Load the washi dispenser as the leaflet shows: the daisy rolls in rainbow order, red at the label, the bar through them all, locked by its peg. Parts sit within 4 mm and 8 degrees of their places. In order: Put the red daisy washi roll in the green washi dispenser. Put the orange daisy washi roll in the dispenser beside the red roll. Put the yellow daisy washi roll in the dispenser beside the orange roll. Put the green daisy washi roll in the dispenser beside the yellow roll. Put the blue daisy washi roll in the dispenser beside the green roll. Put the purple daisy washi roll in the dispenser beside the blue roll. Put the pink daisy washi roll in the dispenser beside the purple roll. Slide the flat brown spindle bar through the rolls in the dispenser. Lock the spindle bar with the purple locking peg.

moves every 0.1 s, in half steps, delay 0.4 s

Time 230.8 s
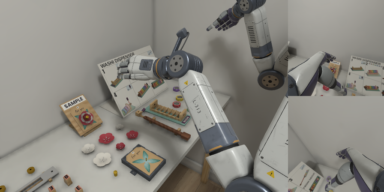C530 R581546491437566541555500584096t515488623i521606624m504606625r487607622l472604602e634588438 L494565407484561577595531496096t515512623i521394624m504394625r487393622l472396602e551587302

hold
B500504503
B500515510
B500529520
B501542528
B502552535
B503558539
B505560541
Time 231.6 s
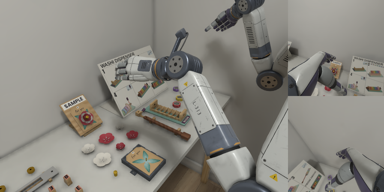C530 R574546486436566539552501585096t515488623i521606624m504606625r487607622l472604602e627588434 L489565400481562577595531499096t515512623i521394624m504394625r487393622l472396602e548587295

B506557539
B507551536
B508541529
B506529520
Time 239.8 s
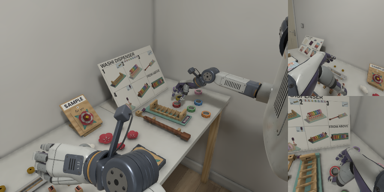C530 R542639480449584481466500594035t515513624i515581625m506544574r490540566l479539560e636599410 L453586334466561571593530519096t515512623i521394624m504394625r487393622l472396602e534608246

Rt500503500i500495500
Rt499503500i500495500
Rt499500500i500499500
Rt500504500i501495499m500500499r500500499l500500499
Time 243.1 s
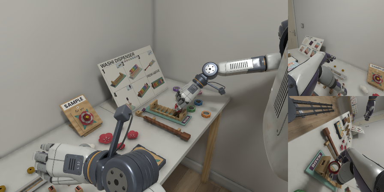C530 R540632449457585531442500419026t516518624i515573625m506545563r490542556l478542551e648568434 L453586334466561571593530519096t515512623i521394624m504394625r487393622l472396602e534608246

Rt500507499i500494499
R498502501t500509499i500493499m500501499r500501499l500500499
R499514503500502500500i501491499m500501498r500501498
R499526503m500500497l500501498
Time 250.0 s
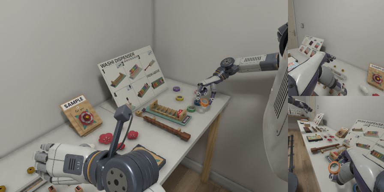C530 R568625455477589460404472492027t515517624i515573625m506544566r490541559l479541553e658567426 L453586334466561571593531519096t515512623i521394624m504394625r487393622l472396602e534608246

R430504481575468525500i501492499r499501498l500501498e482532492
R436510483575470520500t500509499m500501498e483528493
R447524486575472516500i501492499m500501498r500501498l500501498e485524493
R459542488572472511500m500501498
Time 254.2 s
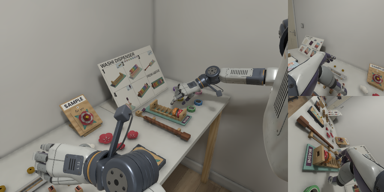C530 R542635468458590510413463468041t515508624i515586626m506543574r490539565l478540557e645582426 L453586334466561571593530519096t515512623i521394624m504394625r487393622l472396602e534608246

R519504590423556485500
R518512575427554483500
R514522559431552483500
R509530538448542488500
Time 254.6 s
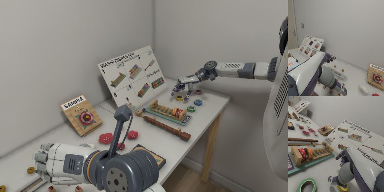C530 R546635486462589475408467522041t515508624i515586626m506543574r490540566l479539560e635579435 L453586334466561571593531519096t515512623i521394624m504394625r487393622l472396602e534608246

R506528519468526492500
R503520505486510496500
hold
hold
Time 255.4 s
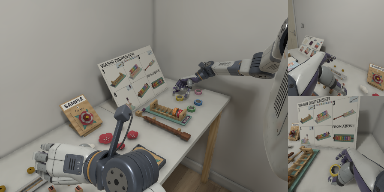C530 R549640498456573448424500565041t515508624i515586626m506543574r490540566l479539560e623578441 L453586334466561571593530519096t515512623i521394624m504394625r487393622l472396602e534608246

R500528500t500504500i500494500
R500516500
R500506500t500503500i500495500
Rt500503500i500495500
Rt500504500i500495500
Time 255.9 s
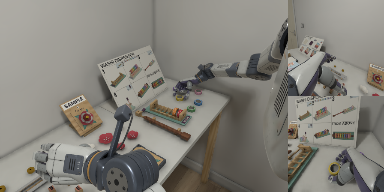C530 R549646498457573448424501565035t515513624i515582625m506543574r490540566l479539560e618580441 L453586334466561571593530519096t515512623i521394624m504394625r487393622l472396602e534608246

Rt500504500i500495500
Rt500504500i500495500
Rt500504500i500495500
Rt500501500i500498500
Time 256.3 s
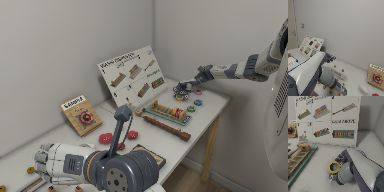C530 R549646499456573448424501565029t515516624i515577625m506543574r490540566l479539560e618580441 L453586334466561571593531519096t515512623i521394624m504394625r487393622l472396602e534608246

Rt500506499i500493499m500500499r500500498l500500498
R502496499t500508498i501491498m500500497r500500497
R501484497l501500497
R500460496507496501500t500509499i501490499m500500497r500500497l501500497e543478504
R496432489523484505500m500500497r500500497e561468503
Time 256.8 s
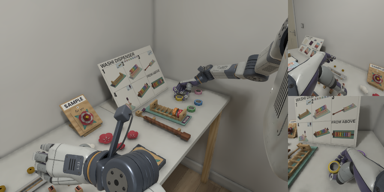C530 R549646499456573448424500565026t516518625i515575626m506543574r490540566l479539560e618580441 L453586334466561571593530519096t515512623i521394624m504394625r487393622l472396602e534608246

R490426474542468509500m500500497l500500498e566470496
R484440454560454513500t501508499i501492498m500500497r500500497l500500498e560484485
R479464436570448516500t501509499m500500497l500500498e555502475
R473482421575444516500i501491498m500500497r500500497l500501498
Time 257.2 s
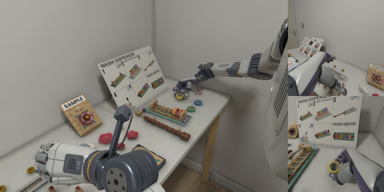C530 R549640498458576451421496561025t515519624i515574626m506544570r491540562l479539556e625577441 L453586334466561571593530519096t515512623i521394624m504394625r487393622l472396602e534608246

R471494409575444516500m500500497l500501498
R469498405576444513500i500491499r499501498l500501498
R469500403577444512500m500501498 L500500500
R470500404576444511500e528516464
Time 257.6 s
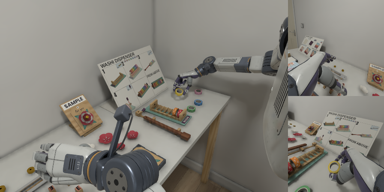C530 R545632487463590476408468523025t515519624i516574625m506544566r491540559l479540554e637576437 L453586334466561571593530519096t515512623i521394624m504394625r487393622l472396602e534608246

R472502408576446511500r500501499l500501499e525512470
R474504416578446510500
R479504429576448509500
R486506446572450506500r500502499
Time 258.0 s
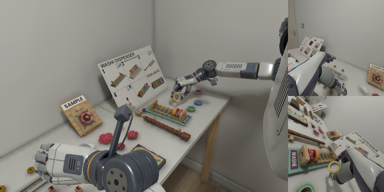C530 R539631469458590510413463468025t515519625i515574626m506544563r490541557l479541552e643580429 L453586334466561571593531519096t515512623i521394624m504394625r487393622l472396602e534608246

R492508465557462503500
R495510482533476502500
R499508494514490501500t500506499i501494499
R499504498t500505499i501495499m500500502r500499502l500500502
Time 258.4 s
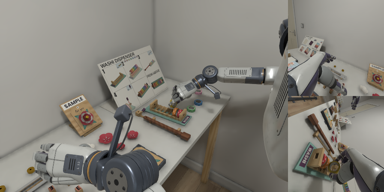C530 R534632456445575537434488426025t515519625i515574626m506545563r490542556l478542551e647582424 L453586334466561571593530519096t515512623i521394624m504394625r487393622l472396602e534608246

Rm500500503r500499503l501499503
Rm500499503
Rm500499503r500500502
hold
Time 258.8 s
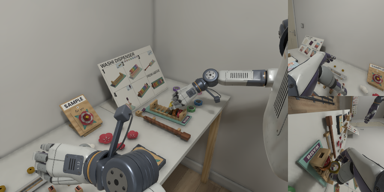C530 R533633454440567543442500419026t515519624i515574625m506545564r490543556l478542551e647583423 L453586334466561571593530519096t515512623i521394624m504394625r487393622l472396602e534608246

Rt500506499i500494499m500500501
R501502502t501508499i501493499m500501499
R500516504t501509499i501492499m500501498r499500499l500500499
R498530505499500498500i501491499m500500497r499501498l500501498
R497534504t500509499m500500497r500501497
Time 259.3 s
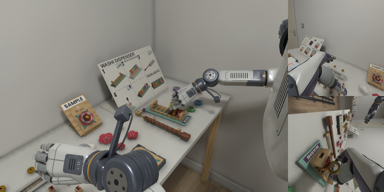C530 R533633454440568543442500419025t515518624i515574625m506544568r490542560l479541554e647583423 L453586334466561571593530519096t515512623i521394624m504394625r487393622l472396602e534608246

R499530503t500507499i501492499r500501498
R500522500t500505499i501495499m500501500
R500514500m500500502r500499501l500499501
Rm500500503r500499502l500499502
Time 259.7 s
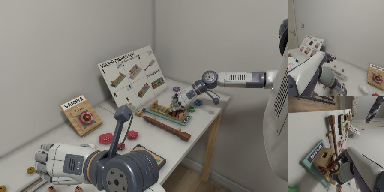C530 R533637455440568542442500419025t516519624i515574626m506544565r490543558l478541552e645585422 L453586334466561571593530519096t515512623i521394624m504394625r487393622l472396602e534608246

Rt500505500r500499503
hold
Rt500507499i500493499
Rt500508499m500500499r500500499
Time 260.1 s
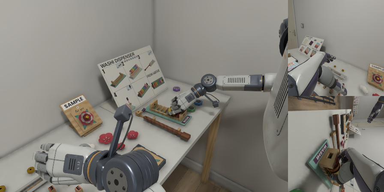C530 R533640455440568542442500419026t515519624i515574625m506544566r490542558l478541553e644587421 L453586334466561571593531519096t515512623i521394624m504394625r487393622l472396602e534608246

R500502500t500504500i500496500r500500499
R501502502t500499500i501500500m500500501r500500499
Rt500497500i501502500m500500501r500500501
R501498502t500495500i500504500
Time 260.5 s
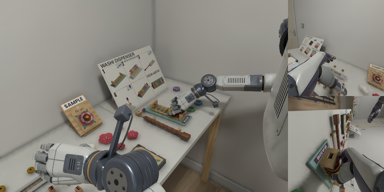C530 R533640455441568542442500419025t515519624i515574625m506544567r490542560l478540554e644587421 L453586334466561571593530519096t515512623i521394624m504394625r487393622l472396602e534608246

R502490499t500490500i500510500m500500502r500500502l500500501
R502480499t500492500m500499504r500499503l501499503
R501474502491504500500t500495500i500506500m500499505r500498503l501499504e508482514
R506470506476510497500m500499505r500498503l501499504e505480518
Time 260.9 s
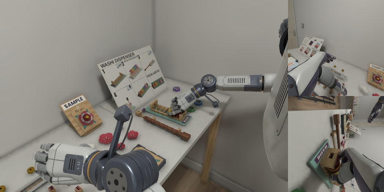C530 R533641455441568542442500419029t515516625i516576625m506544567r490542560l478540554e644587421 L453586334466561571593530519096t515512623i521394624m504394625r487393622l472396602e534608246

R513474511456516495500m500500503r500500502l500500502e501484518
R521484518438524491500r500500502l500500502e495488516
R531492527427528488500e492488518
R540496531422530483500m500500501r500500502e492484523
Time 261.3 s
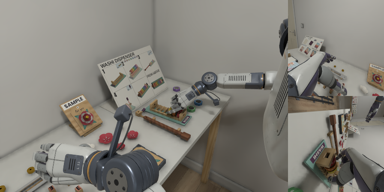C530 R534636455442571539440495421040t515508625i515585626m506543572r490540563l479539558e646584423 L453586334466561571593530519096t515512623i521394624m504394625r487393622l472396602e534608246

R544498535425532480500e492478527
R548500538427532474500
R550500537428532469500
R549502535429532466500
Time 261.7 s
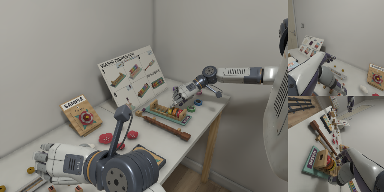C530 R540634458453588511425468442041t515508625i515585626m506543574r490540565l479539560e645581427 L453586334466561571593530519096t515512623i521394624m504394625r487393622l472396602e534608246

R546502534431532462500
R542504532435532460500
R536510528440532458500e474472535
R528522521444530456500e465482533
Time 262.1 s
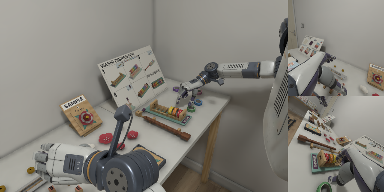C530 R550634464470591473409464479041t515508625i515585626m506543574r490540566l479539560e642576433 L453586334466561571593531519096t515512623i521394624m504394625r487393622l472396602e534608246

R518530515457524462500
R509528509476514477500
R504520503490506490500
hold
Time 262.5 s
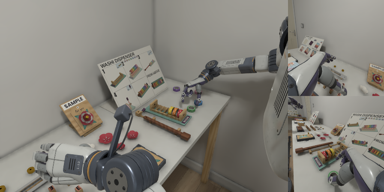C530 R558636468485579441401489511041t515508625i515585626m506543574r490540566l479539560e637571440 L453586334466561571593531519096t515512623i521394624m504394625r487393622l472396602e534608246

hold
hold
hold
R500516500t500503500i500495500
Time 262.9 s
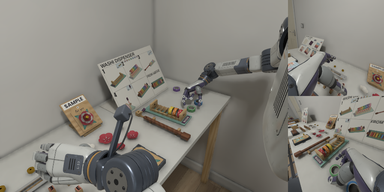C530 R560640469489573432402501518041t515508625i515585626m506543574r490540566l479539560e633572441 L453586334466561571593530519096t515512623i521394624m504394625r487393622l472396602e534608246

R500530500501500502500
R499534498t500503500
R498526501t500503500i500495500
R500516500t500503500i500495500
Rt500503500i500495500
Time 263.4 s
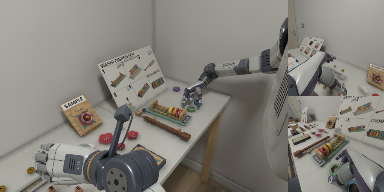C530 R560643469488573433402501518037t515510625i515581626m506543574r490540566l479539560e632574440 L453586334466561571593531519096t515512623i521394624m504394625r487393622l472396602e534608246

Rt500504500i500495500
Rt500504500i500495500
Rt500504500i500494500
Rt499500500i500499500
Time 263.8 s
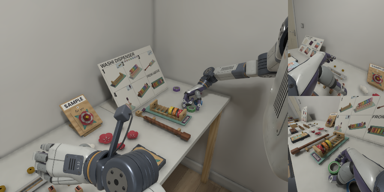C530 R559646469488573433402500518032t515513625i515576626m506543574r490540566l479539560e630577440 L453586334466561571593530519096t515512623i521394624m504394625r487393622l472396602e534608246

Rt500504499i500495499m500500499r500500499l500500499
Rt500509499i500492498m500500497r500500497l500500497
Rt500510499l501500497
Rt500510499i501491498m500500497r500500497
R500498500t500507499i501494499m500500497r500500497l501501498
R500488500t500505499i501495499m500500497r500500497l500500498
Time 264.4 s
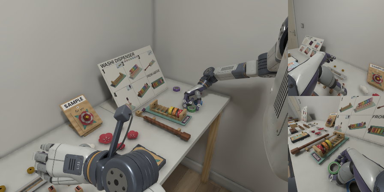C530 R559646469488573433402501518028t515515625i515572626m506543574r490540566l479539559e630577440 L453586334466561571593530519096t515512623i521394624m504394625r487393622l472396602e534608246

R500470500503498501500m500500497l500500498
R496442497512494509500r500501499l500500499
R490420494525486521500
R479408486542478534500t500507499i500494499r499501499e555456500
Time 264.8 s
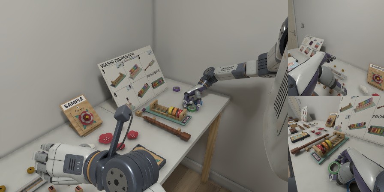C530 R559646469488573433402501518026t515516624i515571625m506543570r490540562l479540556e630576440 L453586334466561571593530519096t515512623i521394624m504394625r487393622l472396602e534608246

R469412481553470542500t500508499i500493499m500501499r499501499l500501499e551468488
R457436476561468544500t500509499i500492499m500501498r500501498e534494483
R447462474564466542500r500501498l500501498
R443484472567468539500t501509499i502491498m500500497r500501498
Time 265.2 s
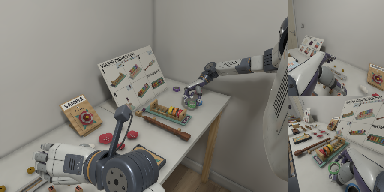C530 R558634469485580441401490511027t515516624i515571625m507543568r490541560l479540555e639569440 L453586334466561571593530519096t515512623i521394624m504394625r487393622l472396602e534608246

R441494471569468535500r500501498l500501498
R440500469572468531500m500501498r500501498
R441502471574468528500e495528482
R446508472574470523500
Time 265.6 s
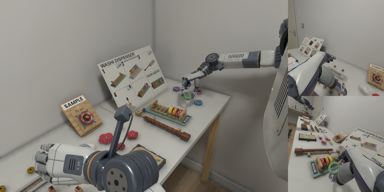C530 R548623465470592473409464479027t515516624i514571625m507544566r490542559l478541553e644570436 L453586334466561571593530519096t515512623i521394624m504394625r487393622l472396602e534608246

R452516474574470519500
R461532478574472514500
R473546483568474511500
R485544490546484505500
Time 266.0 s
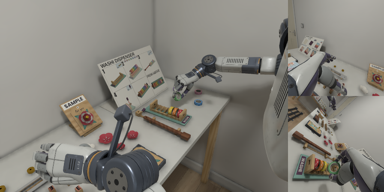C530 R536623461453588511425467442027t515516624i516571625m507545563r490543557l478542551e644576432 L453586334466561571593531519096t515512623i521394624m504394625r487393622l472396602e534608246

R493530495523492501500
R497514499
R500506500503498501500
hold
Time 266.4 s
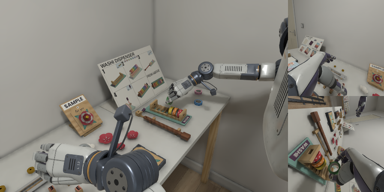C530 R529630458441571539440495420027t515516624i516571625m507545563r490543556l478542551e642582428 L453586334466561571593530519096t515512623i521394624m504394625r487393622l472396602e534608246

hold
hold
R500518500498502501500
R497534499
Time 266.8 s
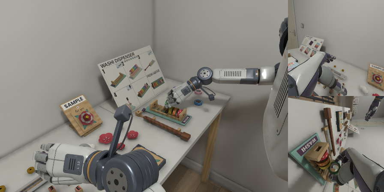C530 R528632458440568543442500418027t515516624i516571625m507545563r490543556l478542551e642583427 L453586334466561571593530519096t515512623i521394624m504394625r487393622l472396602e534608246

R497540499
R499532498
R500524500
R500516500
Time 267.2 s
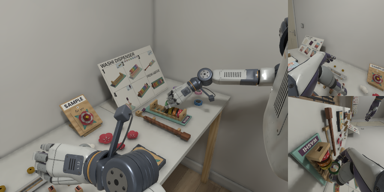C530 R528635458440568543442500419027t515516624i516571625m507545563r490543556l478542551e641585426 L453586334466561571593530519096t515512623i521394624m504394625r487393622l472396602e534608246

R500508500
hold
hold
R503502501t501507499i500494499m500500499
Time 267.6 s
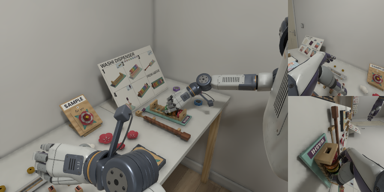C530 R527641458440568543442499419027t515516624i516571625m507545563r490543556l478542551e639588424 L453586334466561571593530519096t515512623i521394624m504394625r487393622l472396602e534608246

R504502503t500502500i500498500m500500499
R502500504t500499500i500501500m500500501
R502494504t500496500i501503500m500500501
R502486504t500494500i500504500e508486510
R501476502498502501500t500490500i500513500m500499504r500499502l500498503
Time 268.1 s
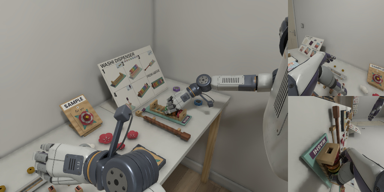C530 R528641458440568543442499419027t515516624i515572625m507545563r490543556l478542551e639588424 L453586334466561571593530519096t515512623i521394624m504394625r487393622l472396602e534608246

R506470506486510499500t500495500i500510500m500498507r500498507l500499503
R516468512469522497500t500498500i500507500m500498508r500498506l501498505
R530476522447536495500m500500506l500499502
R544488531432546492500t500501500m500500504r500500502l500500502
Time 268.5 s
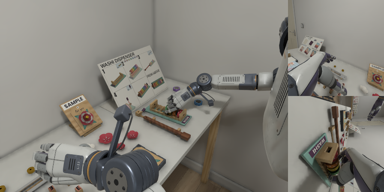C530 R528639458440568543441499419036t515510624i516577625m507545564r490542557l478542552e641586425 L453586334466561571593531519096t515512623i521394624m504394625r487393622l472396602e534608246

R562496543426552490500r500500502l500500502
R575498554426554490500r500500502
R585500559425556489500r500500502e531468503
R587500559425558489500r500500502l500500501e530464509
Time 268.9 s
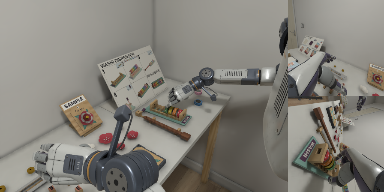C530 R534634462451582530425478438041t515508624i516584625m506544573r490540563l478540556e644582426 L453586334466561571593530519096t515512623i521394624m504394625r487393622l472396602e534608246

R589500558427558488500l500500501e526462511
R589502558427558488500e522462511
R583502555429558487500
R575506550431558486500l501500501
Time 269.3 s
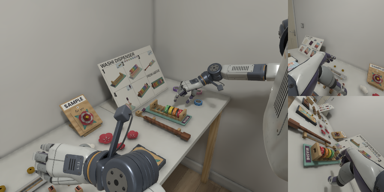C530 R550635472464593501408464486041t515508624i516584625m506543574r490540565l478540558e649576427 L453586334466561571593530519096t515512623i521394624m504394625r487393622l472396602e534608246

R559516541434556484500
R544526531441550484500l501499501
R525528516460534490500
R511524508478518494500
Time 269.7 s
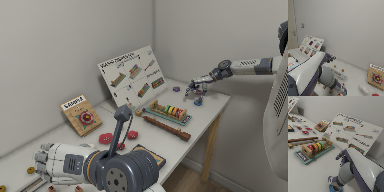C530 R567635481465588469410479539041t515508624i516584625m506543574r490540566l478540559e653569430 L453586334466561571593531519096t515512623i521394624m504394625r487393622l472396602e534608246

R503514501
R500506500499502498500
hold
hold
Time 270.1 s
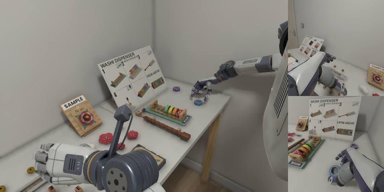C530 R573639485461579452423501564041t515508624i516584625m506543574r490540566l479539560e651567432 L453586334466561571593530519096t515512623i521394624m504394625r487393622l472396602e534608246

hold
R500514500503500501500t500505500i500495500
R500528500
R500534500t500505500
R500526500t499504500i499495500
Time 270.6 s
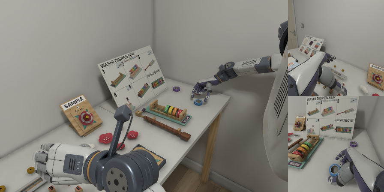C530 R573640485461579452424502564041t515508624i516584625m506543574r490540566l479539560e651568432 L453586334466561571593530519096t515512623i521394624m504394625r487393622l472396602e534608246

R500516500t499504500i499495500
Ri500495500
Rt500504500i500495500
Rt500504500i500495500
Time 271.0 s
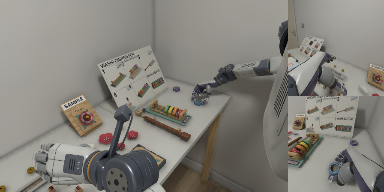C530 R573645485461579453424501565033t515513624i516580625m506543574r490540566l479539560e649572431 L453586334466561571593530519096t515512623i521394624m504394625r487393622l472396602e534608246

Rt500504500i500495500
Rt500502500i500497500
Rt501506499i501493498m500500498r500500498l500501498
Rt501508499i501491498m500500497r500500497l501500497
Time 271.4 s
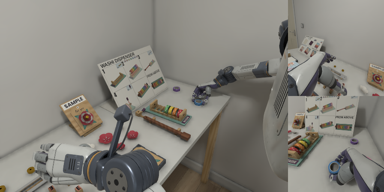C530 R573646485461579453424501564027t515516624i515574626m506543574r490540566l479539560e648572431 L453586334466561571593531519096t515512623i521394624m504394625r487393622l472396602e534608246

Rt501507499i501493498m500500497
R500494500t500508499i500493499m500500497r500500497l500500497e503490505
R500480500t500509499i501492499m500500497r500500497
R497456499506496503500t500510499i501491499m500500497l500500498
R490430494517484507500m500500497r500500497l501501498
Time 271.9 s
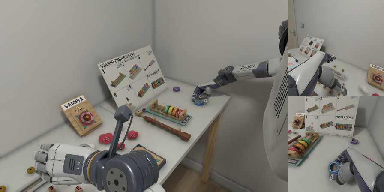C530 R573646485461579453424501564026t515517624i515572625m507543572r490540564l479539558e648572431 L453586334466561571593530519096t515512623i521394624m504394625r487393622l472396602e534608246

R476418486534470509500t500508499i501492499m500500497l501501498
R461424478548458513500t500505499i500495499r500501498l500501498e520486491
R445444471559450516500t500506499i500494499m500501499e508506489
R432470464561448516500t500507499i500493499r499501499e493526488
